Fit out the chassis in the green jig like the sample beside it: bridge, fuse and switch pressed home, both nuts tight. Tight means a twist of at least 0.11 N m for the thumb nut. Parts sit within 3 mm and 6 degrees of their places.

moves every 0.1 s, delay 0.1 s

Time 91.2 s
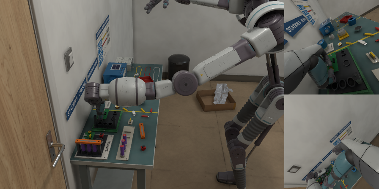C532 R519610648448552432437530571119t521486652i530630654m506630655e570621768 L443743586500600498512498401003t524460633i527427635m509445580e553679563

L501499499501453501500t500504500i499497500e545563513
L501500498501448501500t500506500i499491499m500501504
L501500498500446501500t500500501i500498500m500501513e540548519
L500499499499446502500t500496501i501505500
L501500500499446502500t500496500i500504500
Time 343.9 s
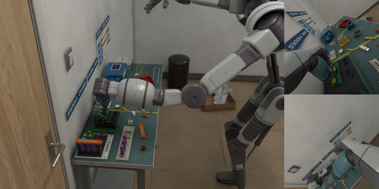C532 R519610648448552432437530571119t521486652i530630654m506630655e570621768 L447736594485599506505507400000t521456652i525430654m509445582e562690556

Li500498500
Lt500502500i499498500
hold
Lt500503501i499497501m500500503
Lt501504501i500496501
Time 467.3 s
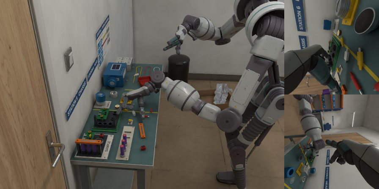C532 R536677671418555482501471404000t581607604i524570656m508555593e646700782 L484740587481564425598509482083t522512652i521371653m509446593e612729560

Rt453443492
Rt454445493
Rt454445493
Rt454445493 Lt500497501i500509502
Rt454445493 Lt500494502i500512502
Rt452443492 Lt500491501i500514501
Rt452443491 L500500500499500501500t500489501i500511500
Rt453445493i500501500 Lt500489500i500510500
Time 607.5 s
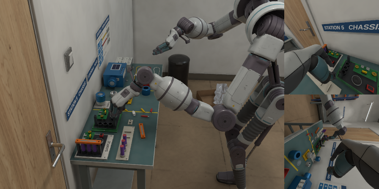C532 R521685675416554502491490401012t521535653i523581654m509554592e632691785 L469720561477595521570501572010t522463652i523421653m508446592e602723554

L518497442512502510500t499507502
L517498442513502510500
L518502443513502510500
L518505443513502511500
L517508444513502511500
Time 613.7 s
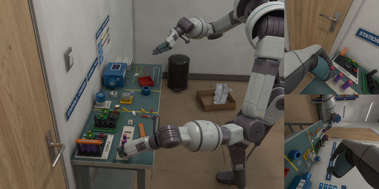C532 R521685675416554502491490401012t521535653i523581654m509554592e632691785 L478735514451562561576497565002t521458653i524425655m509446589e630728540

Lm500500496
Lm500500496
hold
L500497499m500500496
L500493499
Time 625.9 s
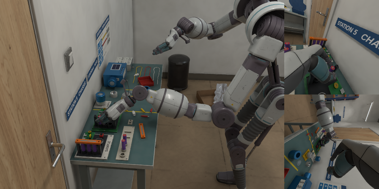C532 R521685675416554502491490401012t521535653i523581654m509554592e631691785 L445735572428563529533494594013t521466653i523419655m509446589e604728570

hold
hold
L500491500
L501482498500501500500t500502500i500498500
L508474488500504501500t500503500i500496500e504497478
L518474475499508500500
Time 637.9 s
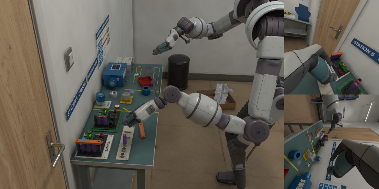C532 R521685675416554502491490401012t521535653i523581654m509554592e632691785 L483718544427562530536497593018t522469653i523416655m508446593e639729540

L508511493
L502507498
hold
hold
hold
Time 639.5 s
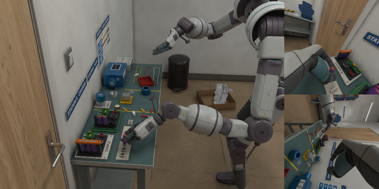C532 R521685675416554502491490401012t521535653i523581654m509554592e632691785 L481735535427562527533497594018t522469653i523416655m508446593e641730542

hold
Lt500497500i500503500
Lt500496500i501504500
Li501505500
Lt500497500i501505500
Lt500497500i500504500
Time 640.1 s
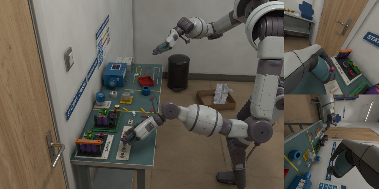C532 R521685675416554502491490401012t521535653i523581654m509554592e632691785 L481735535427562527533497594012t522465653i524420655m508446593e641730542

Li500504500
Lt499497500i500504500
Lt499497500i500505500
Lt500497500i501505500
Lt500499500i500503499
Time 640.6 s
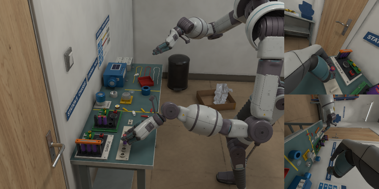C532 R521685675416554502491490401012t521535653i523581654m509554592e632691785 L481735535427562527533497594006t521462653i524426655m508446593e641730542

L500501500t501493498i501507497m500500497
Lt502488497i502511496m500501496
Lt502486496i502512496
Li502513496m500500496
Lm500500496
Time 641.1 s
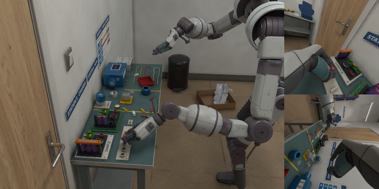C532 R521685675416554502491490401012t521535653i523581654m509554592e632691785 L481736535427562527533497594003t522460653i524427654m508446589e642730542

Lm500500496
Lm500500496
L500499500
L500495500m500500496
L500490500
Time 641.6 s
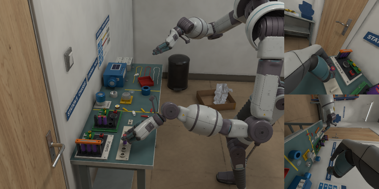C532 R521685675416554502491490401012t521535653i523581654m509554592e632691785 L481736535427562527533497594003t522460653i524427655m508446583e642730542

L500486500m500499497
L499484501e496497493
L497479504
L495473508
L490465516
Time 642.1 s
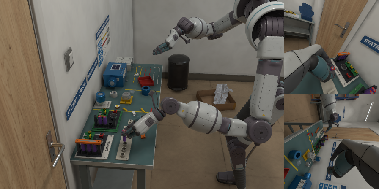C532 R521685675416554502491490401012t521535653i523581654m509554592e632691785 L480729535426562527533497595004t521460653i524427655m509445580e639729540

L486460523501500499500e470496505
L482458530e463495508
L480460533e461495512
L478465536e459496518
L476469539501501500500e459495522
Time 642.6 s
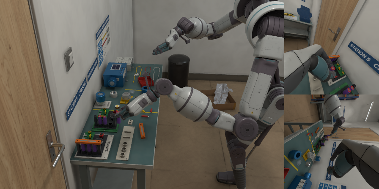C532 R521685675416554503491490401012t521535653i523581654m509554592e632691785 L472708549427562528532496595004t521460653i524427655m509445580e624728544

L475484542501501499500e464496526
L475501543e472499528
L480523534e488503525
L486539524501500500500e502507519
L493546512e511508512
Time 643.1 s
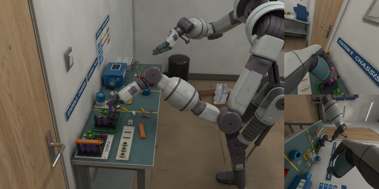C532 R521685675416554503491490401012t521535653i523581654m509554592e632691785 L460708568428563529533495594004t521460653i524427655m509445580e609726556

L497545505e514508507
L499534501e512506504
L500524501e509504503
L501512500e505502501
L501504500e502501500
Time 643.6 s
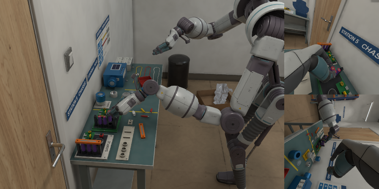C532 R521685675416554502491490401012t521535653i523581654m509554592e631691785 L459725570428563529533494594004t521460653i524427655m509445580e614730560

hold
hold
hold
L499502500499500500500
L499506501498500499500
L499508501
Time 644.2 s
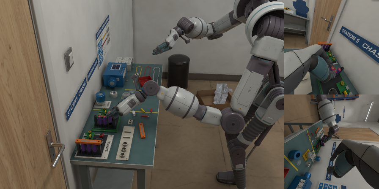C532 R521685675416554502491490401012t521535653i523581654m509554592e631691785 L459726570428563529533494594004t521460653i524427655m509445580e614730560

L499507500
L500506500
L500505500
L500505500
L500505500
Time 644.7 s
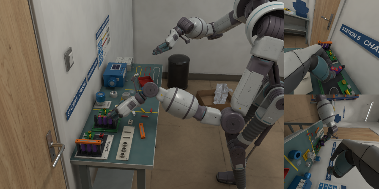C532 R521685675416554502491490401012t521535653i523581654m509554592e631691785 L459729570428564528533495594004t521460653i524427655m509445580e615730561

hold
hold
hold
L500497499
L500494500
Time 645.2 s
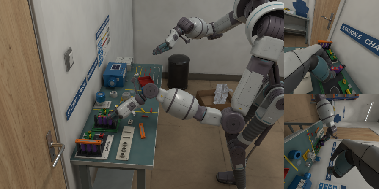C532 R521685675416554502491490401012t521535653i523581654m509554592e631691785 L459731570428564528533495594004t521460653i524427655m509445580e615730561

L500492500
L501493501
L501494500
L501496501
L500498500e499499497
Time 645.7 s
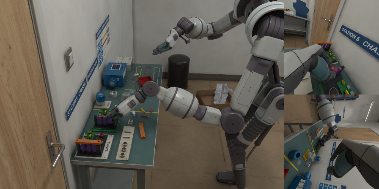C532 R521685675416554502491490401012t521535653i523581654m509554592e631691785 L459728570428564528533495594004t521460653i524427655m509445580e614730561

Le499499497
hold
hold
hold
L500503501500500501500
L500507501
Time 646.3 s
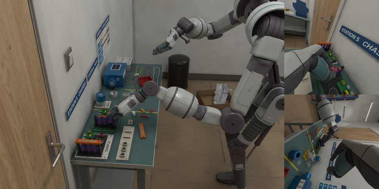C532 R521685675416554502491490401012t521535653i523581654m509554592e631691785 L459727570428564528533495594004t521460653i524427655m509445580e614730560

L501508501501500501500
L500505500
L500505500
L500505500
L501505500
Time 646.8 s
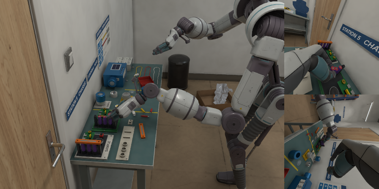C532 R521685675416554502491490401012t521535653i523581654m509554592e631691785 L459730570427562529533495594004t522460653i524427655m509445580e615731561

hold
hold
hold
L499501501
L499498501
L499495500
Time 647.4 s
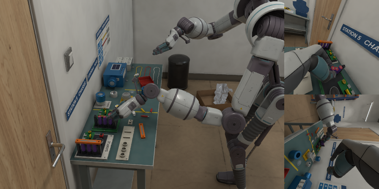C532 R521685675416554502491490401012t521535653i523581654m509554592e632691785 L459730570427562529533495594004t522460653i524427655m509445580e616731561

L499493499
L500493499
L500496499
hold
hold
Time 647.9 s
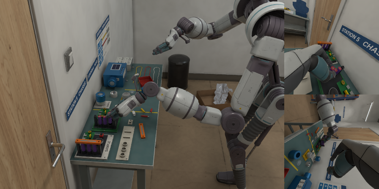C532 R521685675416554502491490401012t521535653i523581654m509554592e631691785 L459728570427563529533495594004t522460653i524427655m509445580e615730561

hold
L500503500498500500500e500499497
L500506500497500499500e500499497
L500507500e500499499
L500505500e501500501
L500505500e502500501
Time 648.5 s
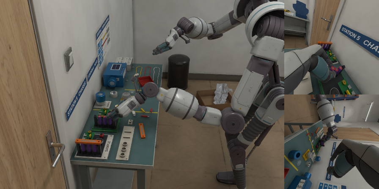C532 R521685675416554502491490401012t521535653i523581654m509554592e631691785 L459729570428564527533497594004t522460653i524427655m509445580e615730560

L500506500e502501500
hold
hold
hold
hold
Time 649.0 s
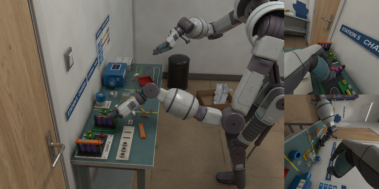C532 R521685675416554502491490401012t521535653i523581654m509554592e632691785 L459730570428563527533497594004t522460653i524428655m509445580e615730560

hold
L500502500
L499499500
L499496500
L500494500
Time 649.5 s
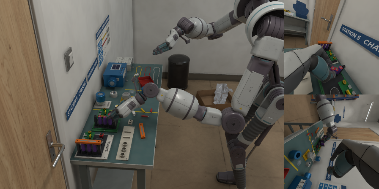C532 R521685675416554502491490401012t521535653i523581654m509554592e632691785 L459730570428564527533497594004t522460653i524428655m509445580e615730560

L501493500
L501495500
hold
L500500500
hold
hold
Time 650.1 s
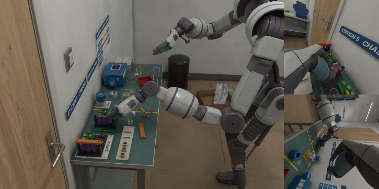C532 R521685675416554502491490401012t521535653i523581654m509554592e632691785 L459728570428564527533497594004t522460653i524427655m509445580e614730560

hold
L501503500
L501506500501500501500
L501507500
L500505500
L500505500
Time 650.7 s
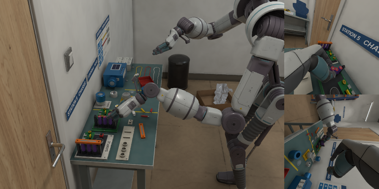C532 R521685675416554502491490401012t521535653i523581654m509554592e632691785 L459729570427563528533497594004t522460653i524427655m509445580e615731561

L500506500
hold
hold
hold
L500505500
L500509500e502500498
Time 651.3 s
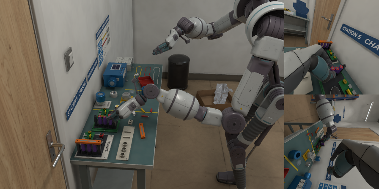C532 R521685675416554502491490401012t521535653i523581654m509554592e631691785 L459731570427563528533497594004t522460653i524427655m509445580e616731561

L500510500
L500506500t502490497i502509497m500500499
Lt500497499i500503499
Lt500501500i500499500m500500501
Lm500500501
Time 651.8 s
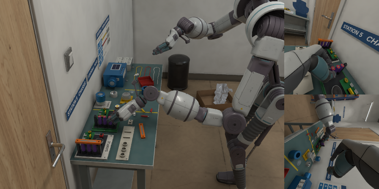C532 R521685675416554502491490401012t521535653i523581654m509554592e632691785 L459734570427563528533497594004t522460653i524427655m509445579e617731561

Lt500501500i500499500
Lt500501500
Lt500503500i499497500
L500500500t500505500i499496500
Lt500503500
Lt500501500i500496500m500502504
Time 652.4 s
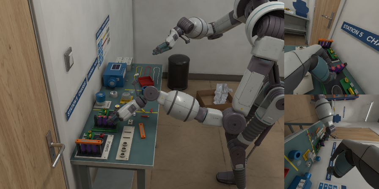C532 R521685675416554502491490401012t521535653i523581654m509554592e632691785 L459735570427563528533497594012t522466653i523422655m509445580e617731561

Lt500499500i500497500m500503506
Lm500500509
Lm500499506
Lm500499503
Lm500500503
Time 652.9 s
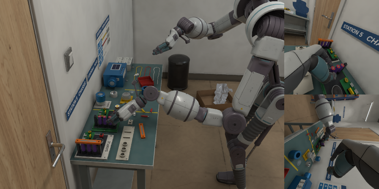C532 R521685675416554502491490401012t521535653i523581654m509554592e632691785 L459735570427563528533497594013t522465653i523419655m509446589e617731561

hold
L500496500m500500503
L500490500m500499502
L501483499499502499500
L503481499498505496500
L506483497497508494500
L509487497497509493500e497491472
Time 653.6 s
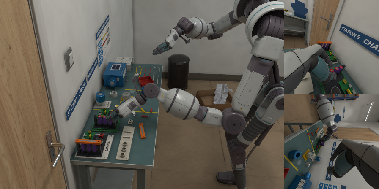C532 R521685675416554502491490401012t521535653i523581654m509554592e632691785 L460729570429565529535497593013t522465653i523419655m509445593e615730559

L510492496497509494500
L508494498498507495500
L506497499499505497500
hold
hold
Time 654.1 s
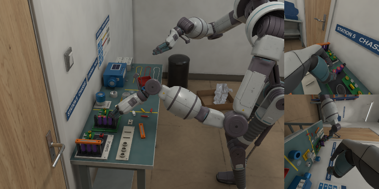C532 R521685675416554502491490401012t521535653i523581654m509554592e632691785 L464725569439572534547497588013t522465653i523419655m509445593e615726548

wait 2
Lt500501501i500497501m500500501
Lt499511503i500485503m499499512
Lt499528503i503470502m498484540
Lt500540500i507462499m498451556
Lt501536496i507470496m501435545
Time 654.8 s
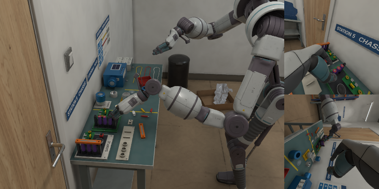C532 R521685675416554502491490401012t521535653i523581654m509554592e631691785 L464725569440572535547497588034t521477656i524403658m508444610e615726548

Li507482496m502443519
Lm502469503
Lm501487499
hold
Lt500501500
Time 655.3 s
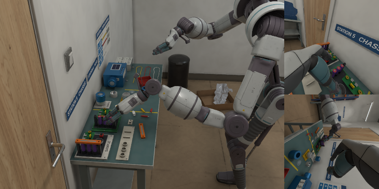C532 R521685675416554502491490401012t521535653i523581654m509554592e631691785 L464725569440572535547497588119t521513652i533374655m509372655e615726548

hold
hold
L500500500499502499500t500498501i501500500m500502500
L501500499498504497500t500495501i501503499m500506500
L504499498497506496500t500492501i501506499m500509500
L508499497497508495500t500491501i500508499m500510500
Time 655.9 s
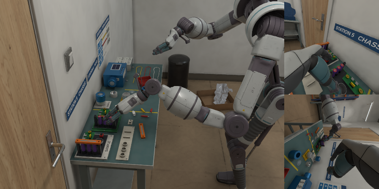C532 R521685675416554502491490401012t521535653i523581654m509554592e631691785 L465725569443574535550498586114t522510653i534377655m509374654e614726546

L513498497496510494500t500490500i500509499m500511500
L516498496494512493500t500489500i500510500m500511500
L518498495493513492500t500489500i500510500m500511500
L519499495493513492500t500489500i500510500m500511500
L520499495494513493500t500489500i500511500m500511500e505484469
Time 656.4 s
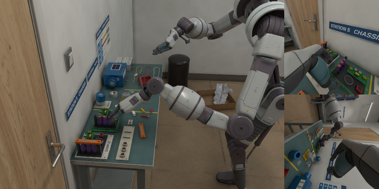C532 R521685675416554502491490401012t521535653i523581654m509554592e632691785 L473725567459583537565499576081t522494653i534392654m509392654e616721535

L521500496493513493500t500489500i500511500m500511500e506483469
L521500495493513493500t500490500i500511500m500510500
L521499496492513494500t500490500i500511500m500511500
L522501496492513494500t500491500i500504500m500510500
L522501496492513494500t500491500i500504500m500505500
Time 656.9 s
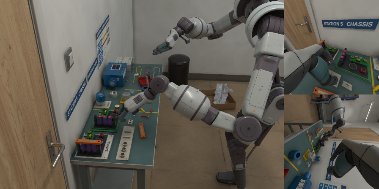C532 R521685675416554502491490401012t521535653i523581654m509554592e632691785 L483725565475591533579499561051t522479653i534408654m509407654e619713521

L522502495492513495500t500497500i500503500m500503500
L521501496491513496500t500497500
L521502496491513496500t500492499i500503500m500505499
L521503497491513496500t500499500i500500501m501500500
L521505497491513496500t500494499i500503500m500502500
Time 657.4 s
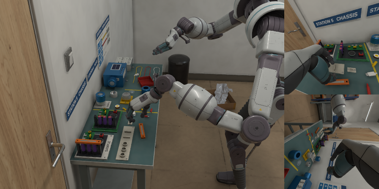C532 R521685675416554502491490401012t521535653i523581654m509554592e632691785 L494726563489597522591501542036t522470653i534413654m509414654e623705509

L521505497491513496500t500503500i500499500m500498501
L520505497491512497500i500500499
L519508498491512498500i500499500
L515509499492511498500
L511509498493510499500
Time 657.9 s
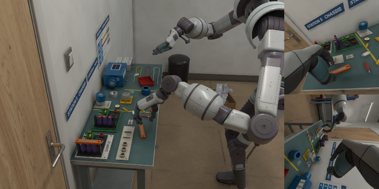C532 R521685675416554502491490401012t521535653i523581654m509554592e632691785 L506730561498600506598501519036t522470653i534414654m509414655e627697500

L507509499495507499500
L504509500497505499500
hold
hold
L500500500500500500500
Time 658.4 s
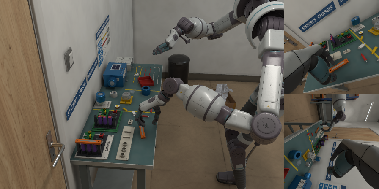C532 R521685675416554502491490401012t521535653i523581654m509554592e632691785 L509733561500600499600500510037t522471653i534414654m509414655e629695498

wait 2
L491505504e492503505
L483511507500499500500
L477519510
L478524509
L486523506
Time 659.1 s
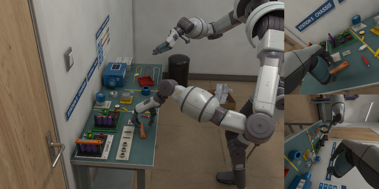C532 R521685675416554503491490401012t521535653i523581654m509554592e632691785 L502738563500600499599500511037t522471653i534414654m509414655e624698502

L496518502
L500512500
L501510500
L500508500
L500506500
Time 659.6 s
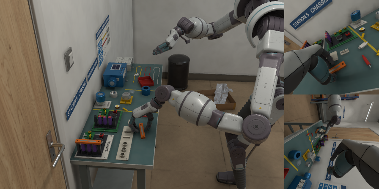C532 R521685675416554502491490401012t521535653i523581654m509554592e632691785 L500746564500600499599500511037t522471653i534414654m509414655e623702506

hold
Lt500499500i500501500m500502500
Lt500495500i500505500m500505500
hold
Li500505500m500505500
Lt500495500i500505500m500505500
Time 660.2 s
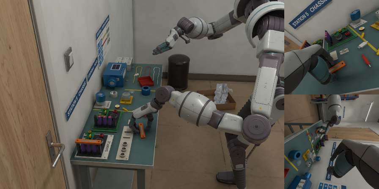C532 R521685675416554502491490401012t521535653i523581654m509554592e632691785 L500746564500600499599500511032t521470653i534418655m509418655e623702506

Lt500495500i500505500m500505500
Lt500494500i500505500m500505500
Lt500493500i500505500m500505500
Lt500493500i500505500m500505500
Lt500492499i500505500m500506500
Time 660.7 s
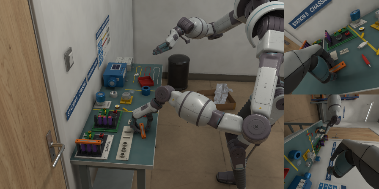C532 R521685675416554502491490401012t521535653i523581654m509554592e632691785 L500746564500600499599500511022t521467654i534425655m509425655e623702506

Lt500494498i500501499m500502499
Lt501488497i499503499m500503498
Lt501483496i499505498m500505497
Lt501482496i499506498m500506497
Li499507498m499507497
hold
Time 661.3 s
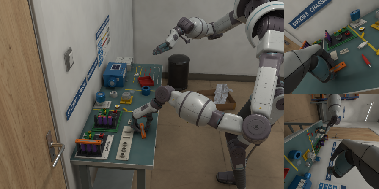C532 R521685675416554502491490401012t521535653i523581654m509554592e632691785 L500746564500600499599500511017t521464654i534427655m509428655e623702506

hold
L500498500
L500493500499499501500
L498487500499497501500
L497484500500494500500
L492481501500490500500
L486480502500486500500
